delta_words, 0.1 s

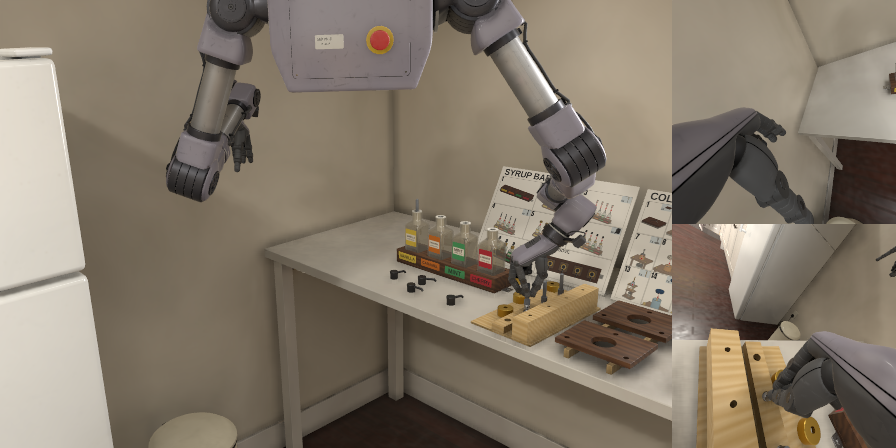R 435 629 1469, 1 100 0, -100 1 8, 0, tips 15 37 124, 21 49 125, 5 53 125, -12 41 58, -27 38 54. L -262 347 1739, 0 100 0, -8 0 -100, 96, tips 15 12 123, 26 -105 124, 5 -106 125, -16 -106 122, -40 -102 103. Base. Camera 703, -1 29 96, 100 4 0

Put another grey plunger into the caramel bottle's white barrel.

R left 7 up 30 away 19 cw 1t502510497i500497499m500495498r500501498l500501498 L right 0t500500500 B500500500
